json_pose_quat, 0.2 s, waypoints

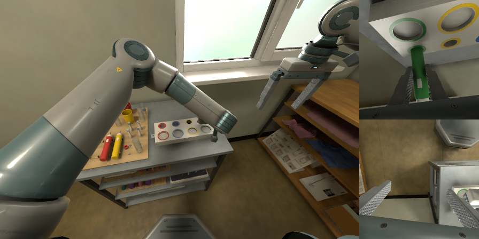R 498 -388 1039, 0 0 -100, 0 100 0, 128. L 644 -147 869, 82 7 -57, -8 100 0, 29. Base. Camera 137 -4 1323, 71 -1 -70, -2 -100 0
{"right": {"position": [0.498, -0.388, 1.039], "rotation": [0.001, -0.001, -1.000, 0.000], "gripper": 0.128}, "left": {"position": [0.644, -0.147, 0.869], "rotation": [0.461, -0.036, 0.887, 0.020], "gripper": 0.029}, "base": [0.000, 0.000, 0.000]}

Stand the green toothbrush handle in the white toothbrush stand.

{"right": {"rotation": [0.000, 0.000, -1.000, 0.000]}, "left": {"position": [0.643, -0.147, 0.863], "rotation": [0.460, -0.035, 0.887, 0.020], "gripper": 0.000}}
